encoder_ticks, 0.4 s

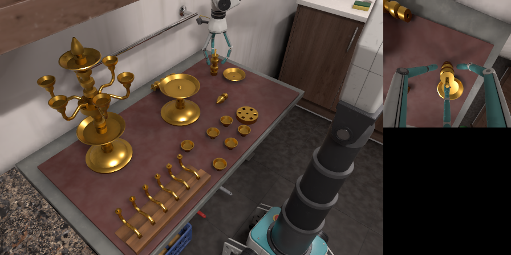R joints 91 28 -120 80 96 -61 147, 653 -181 88, 0 0 -100, -11 -99 0, 59, tips 0 -36 199, 31 18 200, -31 18 200. Torso joints 538. Base. Camera -80 708 791, 50 -50 -70, -71 -71 1
3085,2367,684,2963,3144,1352,3719,59,0,-36,199,31,18,200,-31,18,200,538,0,0,2048

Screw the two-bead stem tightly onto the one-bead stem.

3086,2365,682,2963,3142,1351,3722,41,0,-25,199,21,13,200,-21,12,200,538,0,0,2048
